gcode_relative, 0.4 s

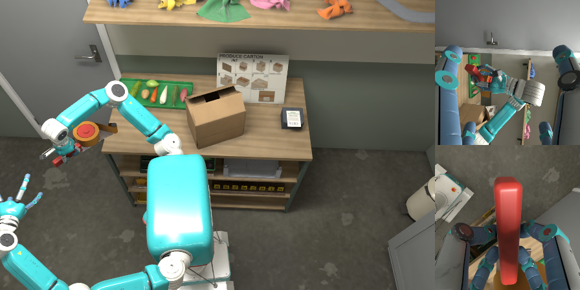R 457 -243 415, 15 -13 -98, -2 -99 13, 27, tips 0 -20 122, 20 0 121, 0 21 122, -21 0 122. L 535 -10 581, 6 -98 -20, 72 -10 69, 126, tips 0 73 123, 73 0 123, 0 -72 123, -72 0 123. Base. Camera -94 559 1642, -6 -54 -84, -99 10 0

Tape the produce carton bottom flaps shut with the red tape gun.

T1 G91 G1 X-0.4 Y-0.5 Z0.1 A0.0 B0.0 C0.0 S12.5
T1 M100 (thumb) 0.0 -1.0 1.1
T1 M100 (index) 0.0 0.0 1.0
T1 M100 (middle) 0.0 0.0 -1.0
T1 M100 (ring) 0.0 1.0 -1.0
T2 G91 G1 X-0.2 Y-0.7 Z-0.2 A-0.1 B0.2 C-0.5 S126.1
M100 (base) -1.9 -0.9 0.9
